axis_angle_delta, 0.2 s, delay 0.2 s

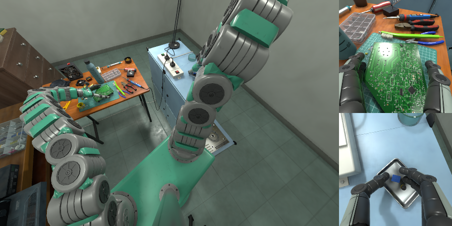R 366 -676 877, 42 -34 -84, -50 -86 10, 24, tips 0 -22 145, 12 15 146, -12 23 146. L 793 -87 776, 0 -81 -59, -100 0 -1, 126, tips 0 75 145, 12 -74 146, -12 -74 147. Camera -3 -46 1474, 36 -35 -87, -70 -71 0

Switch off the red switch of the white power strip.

right position: 0.0 0.0 0.6; gripper: 2.6; thumb: 0.0 0.0 0.0; index: 0.0 0.5 0.1; middle: 0.0 -0.2 0.0
left position: 0.0 0.1 0.5; thumb: 0.0 0.0 0.0; index: 0.0 0.0 0.0; middle: 0.0 0.0 0.0
